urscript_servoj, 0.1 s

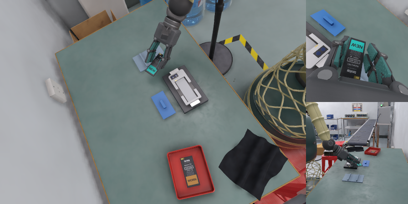R joints 153 13 -20 125 113 -33 25, 717 -375 84, 71 27 -65, 41 -91 7, 45. Torso joints 394. Camera 827 62 770, -2 -39 -92, -87 47 -18
servoj([2.6690, 0.2192, -0.3473, 2.1849, 1.9672, -0.5768, 0.4296])
rq_move(152)
set_torso([0.394])

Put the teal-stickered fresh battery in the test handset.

servoj([2.6665, 0.2617, -0.3128, 2.1626, 1.6863, -0.6296, 0.4768])
rq_move(165)
set_torso([0.395])
